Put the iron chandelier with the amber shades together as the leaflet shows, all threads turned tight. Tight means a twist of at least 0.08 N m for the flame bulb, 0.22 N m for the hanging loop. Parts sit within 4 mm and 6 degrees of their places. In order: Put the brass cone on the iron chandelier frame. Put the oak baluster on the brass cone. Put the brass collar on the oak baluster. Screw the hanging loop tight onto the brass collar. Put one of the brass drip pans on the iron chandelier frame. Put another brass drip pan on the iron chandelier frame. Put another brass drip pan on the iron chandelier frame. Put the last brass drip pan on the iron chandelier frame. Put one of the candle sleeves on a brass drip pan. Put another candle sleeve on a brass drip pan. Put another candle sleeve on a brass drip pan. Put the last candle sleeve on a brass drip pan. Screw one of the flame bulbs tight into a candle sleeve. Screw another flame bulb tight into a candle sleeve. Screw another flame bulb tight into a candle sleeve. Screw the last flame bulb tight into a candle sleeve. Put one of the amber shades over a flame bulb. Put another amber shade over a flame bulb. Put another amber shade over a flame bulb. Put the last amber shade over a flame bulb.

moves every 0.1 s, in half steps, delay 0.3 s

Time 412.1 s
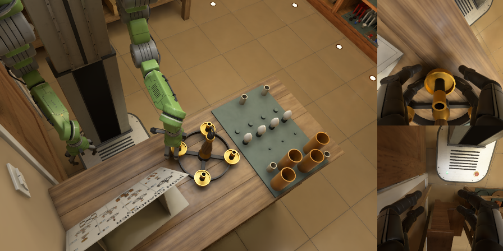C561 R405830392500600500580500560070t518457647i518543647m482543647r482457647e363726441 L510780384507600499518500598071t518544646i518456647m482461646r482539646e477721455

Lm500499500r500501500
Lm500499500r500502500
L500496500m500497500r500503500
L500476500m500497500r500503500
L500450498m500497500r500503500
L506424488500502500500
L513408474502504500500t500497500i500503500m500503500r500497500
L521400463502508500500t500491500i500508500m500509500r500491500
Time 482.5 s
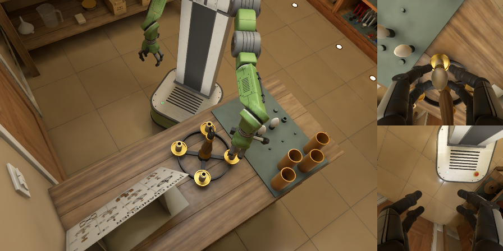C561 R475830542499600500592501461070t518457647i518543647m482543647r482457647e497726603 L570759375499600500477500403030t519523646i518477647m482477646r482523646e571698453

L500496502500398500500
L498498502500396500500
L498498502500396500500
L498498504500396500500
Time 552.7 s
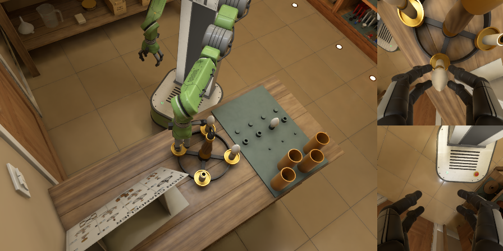C561 R475830542499600500592500461070t518457647i518543647m482543647r482457647e497726603 L515760382500600500524500403030t519523647i518477646m482477647r482523646e544696454

L500498502500396500500
L502500504500396500500
L500498504500398500500
L500498502500398500500
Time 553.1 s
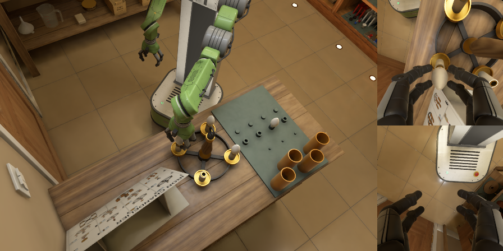C561 R475830542499600500592500461070t518457647i518543647m482543647r482457647e497726603 L515759382500600500585500447030t519523647i518477646m482477647r482523646e544698454

L502498502500396500500
L502498502500396500500
L502498502500396500500
L500498502500396500500
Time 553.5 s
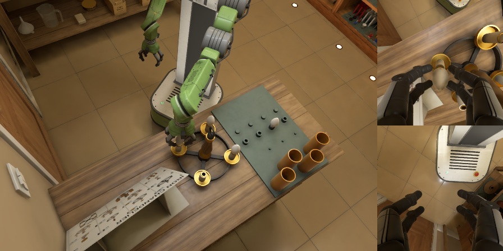C561 R475830542499600500592500461070t518457647i518543647m482543647r482457647e497726603 L515759383500600500598500521030t519523647i518477646m482477647r482523646e544699454

L500498502500398500500t500497500i500502500m500503500r500497500
L500498502498398500500t500495500i500504500m500505500r500495500
L502498502498404500500t500495500i500504500m500505500
L502498504500440500500t500495500i500505500m500505500r500495500
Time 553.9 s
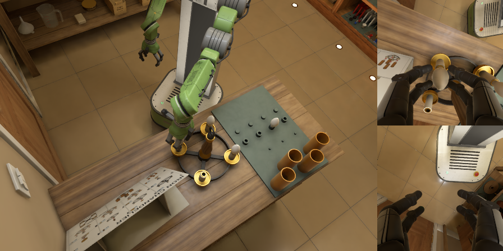C561 R475830542499600500592500461070t518457647i518543647m482543647r482457647e497726603 L515760383500600500555500584030t519523647i518477646m482477647r482523646e544700454

L500498502500478500500t500495500i500504500m500505500r500495500
Lt500495500i500504500m500505500r500495500
Lt500500499i500505500m500505500r500495500
L502498502t500501500m500503500r500501500
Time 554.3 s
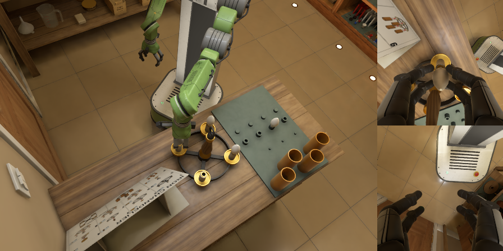C561 R475830542500600500592500461070t518457647i518543647m482543647r482457647e497726603 L515759382501600500497500600021t519518647i518480646m482481647r482519646e544700454

Li500505500m500500499
L502498502500506500500t500498499i500502499m500504498r500496498
L500498502500542500500t500493498i500506498m500509497r500489497
L500500504500582500500t500492497i500508496m500511496r500486495
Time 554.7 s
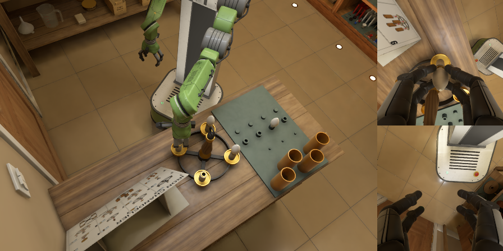C561 R475830542500600500592500461070t518457647i518543647m482543647r482457647e497726603 L515759383501600500493500600014t519516647i518485647m482486647r482516647e544700454

L502498504500600500500t500492497i500509496
L502498502500602500500i500511495m500511496r500487495
L500498502500602500500t499493497i500513495m500513495r500487495
L502498502500602500500t499492497m500513495r500486495
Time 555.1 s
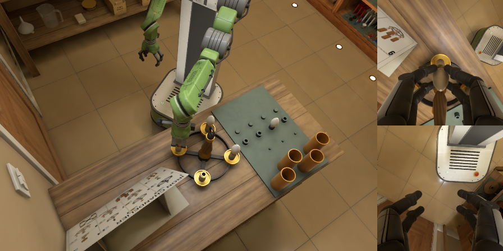C561 R475830542500600500592500461070t518457647i518543647m482543647r482457647e497726603 L515760382501600500523500597011t519514646i518487646m482488646r482514646e544700454

L502498502500602500500
L502498502500602500500
L502498502500604500500
L502498502500604500500
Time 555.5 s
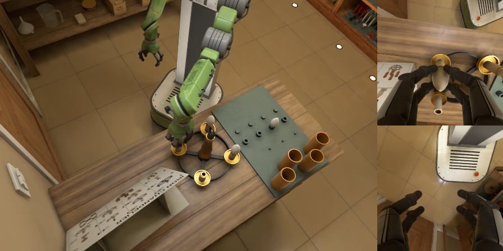C561 R475830542500600500592500461070t518457647i518543647m482543647r482457647e497726603 L515760383500600499584500554009t519513646i518488646m482488646r482513646e544700454

L502498502500604500500
L502498502500602500500
L502498502500602500500
L502498502500602500500
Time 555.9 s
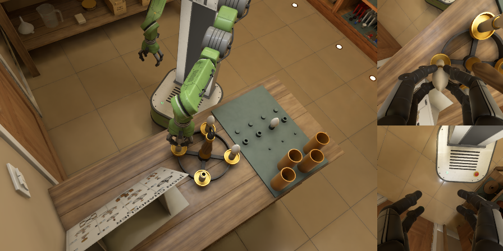C561 R475830542500600500592500461070t518457647i518543647m482543647r482457647e497726603 L515760383500600500598500480009t519513646i518487646m482488646r482512646e545699454

L502498502500602500500
L502498502500604500500
L502498500500604500500
L502498500500602500500
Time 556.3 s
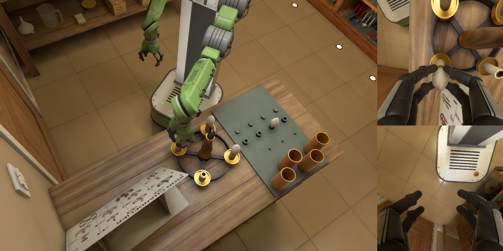C561 R475830542500600500592500461070t518457647i518543647m482543647r482457647e497726603 L515760383499600500557501418009t519513646i518487646m482488646r482512646e545698454

L502498502498602500500i500513494r500487495
L502498502498602500500
L502498500500604500500
L502498500500604500500
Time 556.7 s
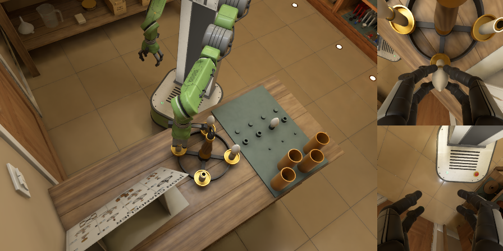C561 R475830542500600500592500461070t518457647i518543647m482543647r482457647e497726603 L515760383500600501484501401009t519512646i518487646m482488646r482512646e544695453

L502498500498602500500
L502498500498602500500
L502498500500602500500
L500498500500602500500
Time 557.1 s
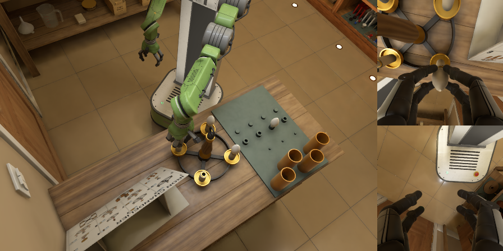C561 R475830542500600500592500461070t518457647i518543647m482543647r482457647e497726603 L515760383500600501420501440009t519513646i518488646m482488646r482512646e544693453

L500498500498602500500
L502498500498604500500
L502498500500604500500
L500498500500596500500t500494497i500510496m500510496r500490496
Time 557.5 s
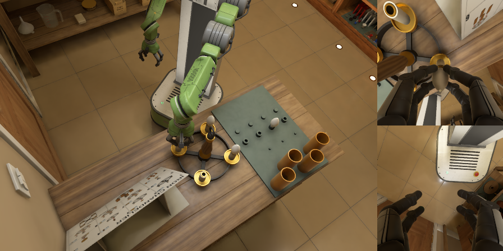C561 R475830542500600500592500461070t518457647i518543647m482543647r482457647e497726603 L515760383501600501401500512009t519513646i518488646m482488646r482513646e544691453

L500498500500560500500t500498499i500503499m500503499r500496499
L500498502500524502500t500501500i500499500m500499500r500501500
Lt500501500i500499500m500498500r500501500
L500498502498490502500t500502500i500498500m500498500r500501500
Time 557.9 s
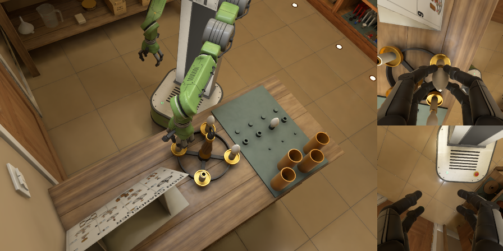C561 R475830542500600500592500461070t518457647i518543647m482543647r482457647e497726603 L515760383501600500430500571009t519513646i518488646m482488646r482513646e544689453

L500498502498454502500t500502500i500498500m500497500r500502500
L500498502500418500500t499506500i500494500m500493500r500507500
L500498502500400500500t499509500i500490500m500489500r500510500
L500498502500396500500t500506500i500492500m500492500r500510499
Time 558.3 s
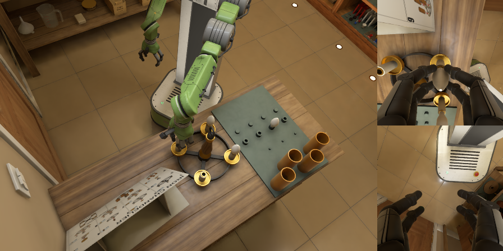C561 R475830542499600500592500461070t518457647i518543647m482543647r482457647e497726603 L515760383500600500442500582013t519515646i518486646m482486646r482515647e544689454

L502500504500396500500i500496500m500496500r500504499
L502498502500396500500r500501500
L502500504500396500500r500498500
L500498502500396500500
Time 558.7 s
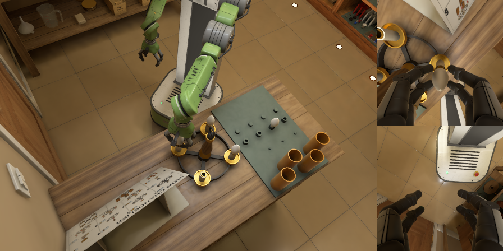C561 R475830542500600500592500461070t518457647i518543647m482543647r482457647e497726603 L515760383500600500404500527029t518523646i518478646m482477646r482523647e544692454

L500498502500398500500r500499500
L500498502500398500500
L500498502500396500500
L500498502500396500500
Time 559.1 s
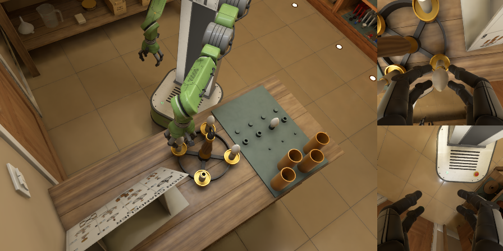C561 R475830542499600500592500461070t518457647i518543647m482543647r482457647e497726603 L515760383500600500408500461031t519523646i518477646m482477646r482524646e544694454

L502498502500398500500
L502498502500398500500
L502498502500396500500
L500498502500396500500
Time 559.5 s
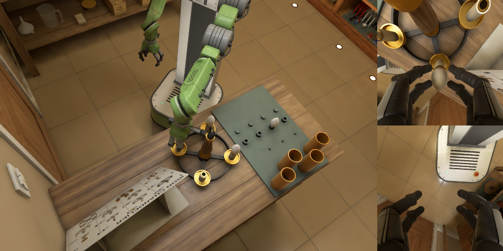C561 R475830542500600500592500461070t518457647i518543647m482543647r482457647e497726603 L515760382500600500471500404031t519523646i518477646m482477646r482523646e544696454

L500500502500398500500
L500498502500398500500
L502498504500396500500
L502498504500396500500
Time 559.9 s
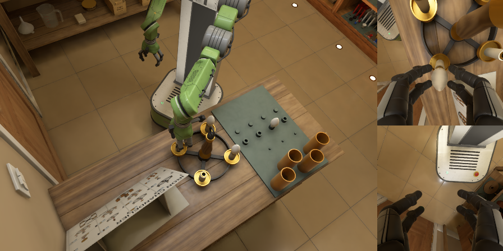C561 R475830542499600500592500461070t518457647i518543647m482543647r482457647e497726603 L515760382500600500537500407031t519523646i518477646m482477646r482523646e544697454

L500498502500396500500
L500498502500398500500
L500498502500398500500
L502498502500396500500
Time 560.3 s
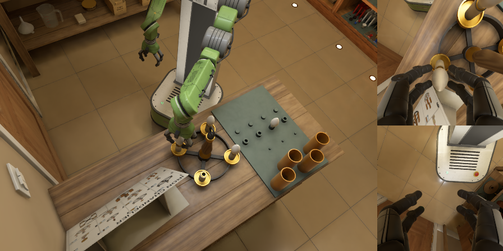C561 R475830542500600500592500461070t518457647i518543647m482543647r482457647e497726603 L515760383500600500595500468031t519523646i518477646m482477646r482523646e544699454

L502498502500396500500
L502498502500398500500
L500498502500398500500
L502500504500396500500t500498500i500502500m500502500r500498500
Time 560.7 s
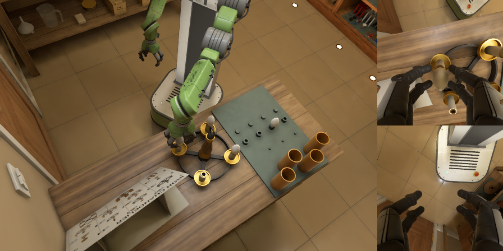C561 R475830542500600500592500461070t518457647i518543647m482543647r482457647e497726603 L515760382500600500590500543031t519523646i518477646m482477646r482523646e544699454

L500498502498396500500t500496500i500504500m500505500r500496500
L500498502498404500500t500496500
L500498502500440500500t500496500i500504500m500505500r500496500
L502498502500478502500t500496500i500504500m500505500r500496500
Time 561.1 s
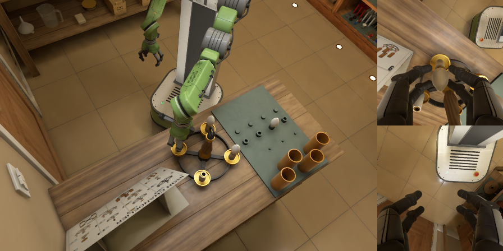C561 R475830542499600500592500461070t518457647i518543647m482543647r482457647e497726603 L515760383500600501534499594030t519523646i518477646m482477646r482523646e544700454

Lt500496500i500504500m500505500r500496500
Lt500496500i500504500m500505500r500496500
Lt500496500i500504500m500505500r500496500
Lt500501500i500504500m500505500r500496500
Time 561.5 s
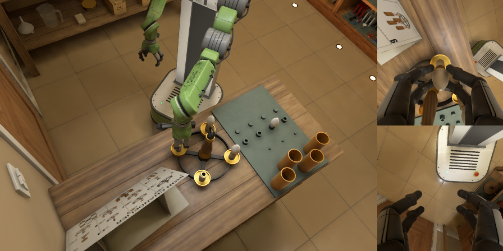C561 R475830542500600500592500461070t518457647i518543647m482543647r482457647e497726603 L515760382500600500488500599020t519518646i518482646m482483647r482518646e544700454

L500498502t499500500i500501500m500501500r500499500
Lt499496498i500505498m500506497r500495498
L500498502500524500500t500491497i500509496m500510495r500490496
L500498502500564500500
L500496502500592500500
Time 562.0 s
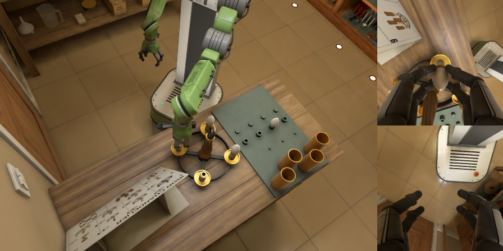C561 R475830542500600500592500461070t518457647i518543647m482543647r482457647e497726603 L515760382499600500489500599015t519516647i518485647m482487647r482515647e545700454

L500496502500602500500i500508497
L500496502498604500500t499493497i500510496m500511496r500490496
L500496502498604500500t499492497i500511496m500512495r500488495
L502496502500604500500i500512496
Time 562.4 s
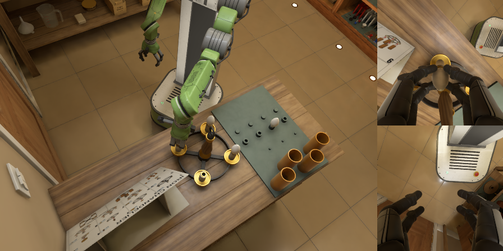C561 R475830542499600500592500461070t518457647i518543647m482543647r482457647e497726603 L515760383500600501538500593011t519513646i518487646m482488646r482513646e544700454

L502496502500604500500m500512495
L502496502500604500500i500512495
L502496502500604500500
L502496502500602500500
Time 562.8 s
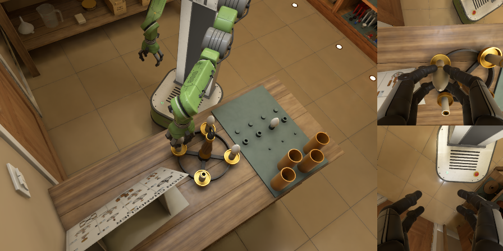C561 R475830542500600500592500461070t518457647i518543647m482543647r482457647e497726603 L515760383500600501592500540010t519513646i518487646m482488646r482513646e544699454

L502496502498602500500
L502496502498604500500
L502496502500604500500
L502498502500604500500
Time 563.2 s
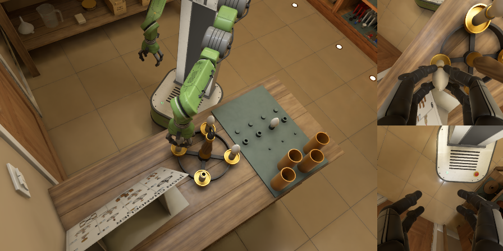C561 R475830542500600500592500461070t518457647i518543647m482543647r482457647e497726603 L515760383500600501593500464010t519513646i518487646m482488646r482513646e544698454

L502496502500604500500
L502496502498602500500
L502496502498602500500
L502496502500604500500
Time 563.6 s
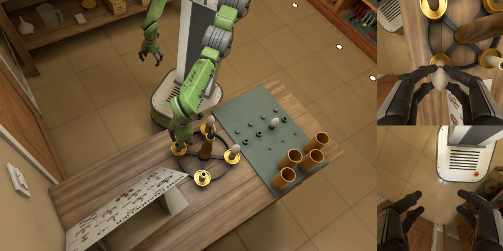C561 R475830542500600500592500461070t518457647i518543647m482543647r482457647e497726603 L515761383500600501542500409010t519513646i518487646m482488646r482513646e544697454

L502496500500604500500
L502496500500604500500
L502496502500604500500
L502496500500602500500
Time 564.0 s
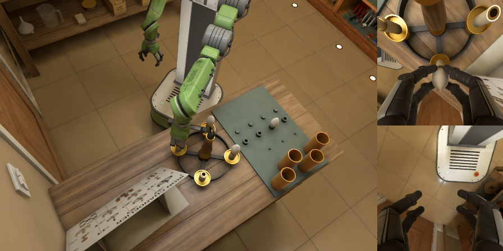C561 R475830542500600500592500461070t518457647i518543647m482543647r482457647e497726603 L515761383501600500467500406010t519513646i518487646m482488646r482513646e544696454

L502498500500602502500
L502496500498604502500
Re500500500 L502496500498604500500e500482500
L500496500500604500500
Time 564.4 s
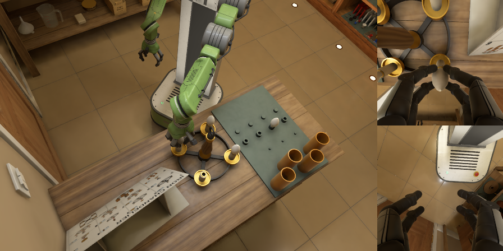C561 R475830542500600500592500461070t518457647i518543647m482543647r482457647e497726603 L515761383501600500410501456010t519513646i518487646m482488646r482513646e544694454

L500496500500604500500
L502496500500604500500
L500496502500602500500
L500496502500580500500t500496499i500506498m500506498r500494498
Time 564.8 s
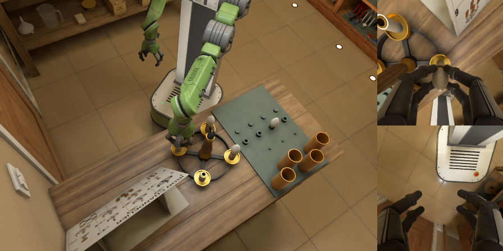C561 R475830542500600500592500461070t518457647i518543647m482543647r482457647e497726603 L515761383500600500405500531010t519513646i518487646m482488646r482513646e544691454

L500496502500542502500t500499500i500500501m500499500r500499500
L500496502500512500500t500501500i500499500r500501500
Lt500501500i500499500m500498500r500501500
L500498502500474498500t500502499i500498499m500498499r500502499
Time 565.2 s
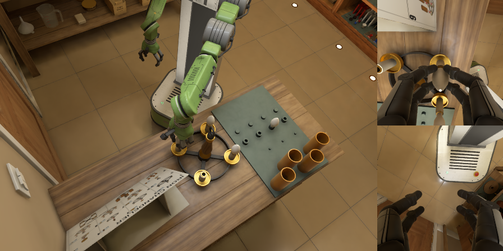C561 R475830542500600500592500461070t518457647i518543647m482543647r482457647e497726603 L515761383500600500443500582010t519513646i518487646m482488646r482513646e544689454

L500498502500434500500t500503499i500497499m500497499r500503499
L500498502500406500500t499508500i500491500m500491500r500508500
L500498502500396500500m500490500r500509500
L500498502500396500500i500495501m500493501r500507501
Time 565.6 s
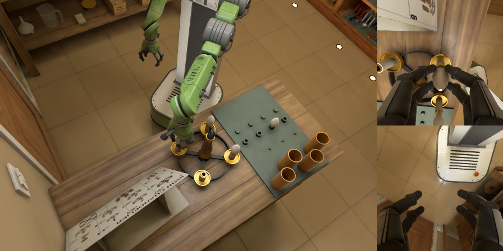C561 R475830542499600500592500461070t518457647i518543647m482543647r482457647e497726603 L515761382501600500434501575015t519516646i518485646m482485646r482516646e544689454

L502500504500396500500t500501500m500498500r500502500
L502500504500398500500
L502498504500398500500r500499500
L500498502500396500500
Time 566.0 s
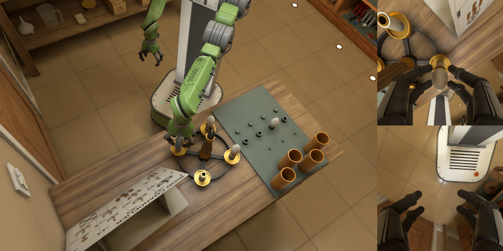C561 R475830542500600500592500461070t518457647i518543647m482543647r482457647e497726603 L515761382500600500400500508030t518523646i518477646m482476646r482524646e544691453

L500498502500396500500
L502498502500398500500
L502498502500398500500
L502500502500396500500
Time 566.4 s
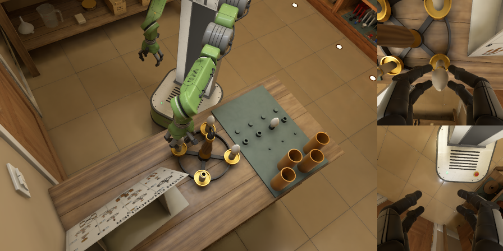C561 R475830542499600500592500461070t518457647i518543647m482543647r482457647e497726603 L515761383500600501423500436029t518523646i518477647m482477646r482523646e544694454

L500498502500396500500
L500498502500396500500
L500498502500398500500
L500498502500398500500
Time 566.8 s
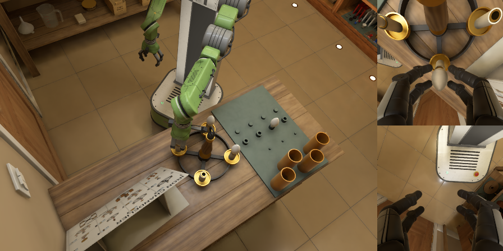C561 R475830542500600500592500461070t518457647i518543647m482543647r482457647e497726603 L515761382500600500480500402029t518523646i518477647m482477646r482523646e544696454

L502498504500396500500
L502498502500396500500
L502500502500396500500
L500498502500398500500
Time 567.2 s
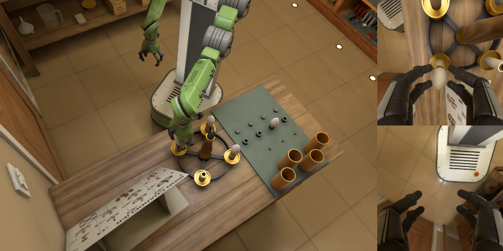C561 R475830542500600500592500461070t518457647i518543647m482543647r482457647e497726603 L515761382499600500561500421029t518523646i518477647m482477646r482523646e544697454

L500498502500398500500
L500498502500396500500
L500498502500396500500
L500498504500396500500
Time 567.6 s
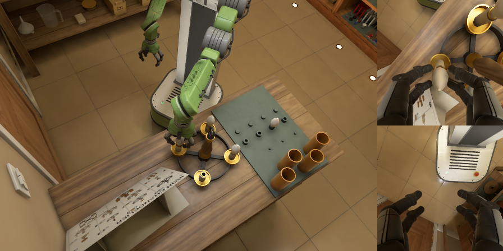C561 R475830542499600500592500461070t518457647i518543647m482543647r482457647e497726603 L515761382500600500599500486029t518523646i518477647m482477646r482523646e545699454

L502498502500396500500
L502498502500398500500
L502498502500398500500
L500498504500396500500t500496500i500505500m500504500r500496500
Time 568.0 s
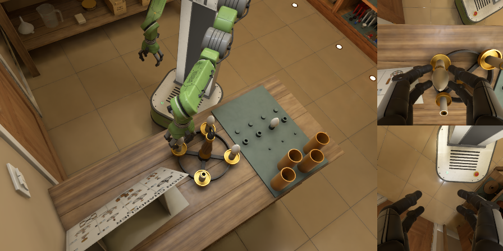C561 R475830542500600500592500461070t518457647i518543647m482543647r482457647e497726603 L515761383500600500580500560029t518523646i518477647m482477646r482523646e544700454

L500498502498396500500
L500498502498420500500t500496500i500505500m500504500r500496500
L502498502500460500500t500496500i500505500m500504500r500496500
Lt500496500i500505500m500504500r500496500
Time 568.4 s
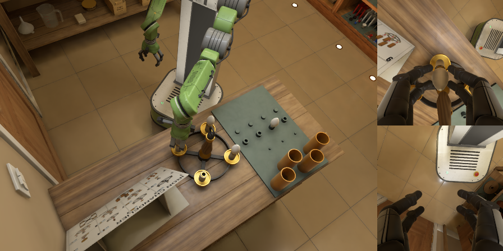C561 R475830542499600500592500461070t518457647i518543647m482543647r482457647e497726603 L515761383500600500516500599025t518521646i518479647m482479646r482522646e544700454

Lt500496500i500505500m500504500r500496500
Lt500501500i500505500m500504500r500496500
Li500501500m500504500r500496500
Lt500501500m500504500r500501500
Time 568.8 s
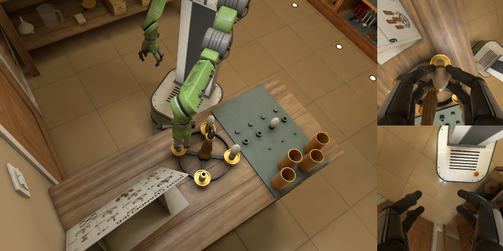C561 R475830542500600500592500461070t518457647i518543647m482543647r482457647e497726603 L515761382500600500488500599016t518516647i518485647m482483646r482517646e544700454

Lt500499500i500503499m500501500r500499500
Lt500495499i500508497m500505498r500493498
L502500504t500492497i500514495m500510495r500487495
Li500511495m500509496r500489496
Li500511496
Lt500495498r500492497
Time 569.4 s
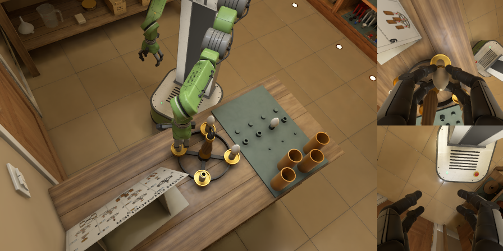C561 R475830542500600500592500461070t518457647i518543647m482543647r482457647e497726603 L515761382500600500489500599015t518517647i518486647m482486647r482516647e544700454

hold
L502498502500508500500
L502498502500544500500i500512495m500508497r500491496
L502498504500584500500t500496499i500510496m500507498r500492497
L502498504500604500500
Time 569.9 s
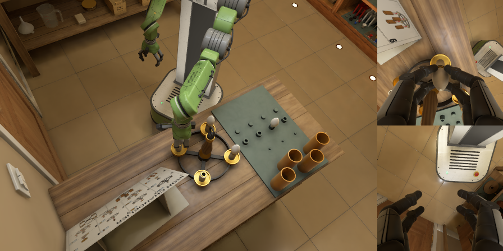C561 R475830542500600500592500461070t518457647i518543647m482543647r482457647e497726603 L515761382500600500489500599011t519515646i518488646m482488645r482514646e544700454

L502498504500606500500t500495498i500512495m500508497r500491496
L502498504500606500500t499494498i500513495m500510496r500489496
L502498502500606500500
L504498502500606500500
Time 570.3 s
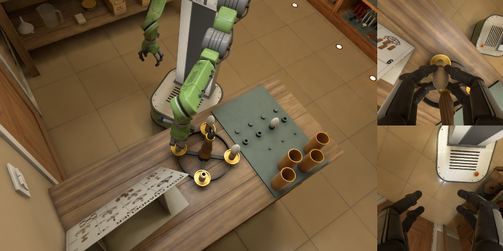C561 R475830542500600500592500461070t518457647i518543647m482543647r482457647e497726603 L515761382500600500540500592011t519515646i518488646m482488646r482514646e544700454

L504498502500608500500
L504498502500608500500
L504498502500606500500
L504498502500606500500
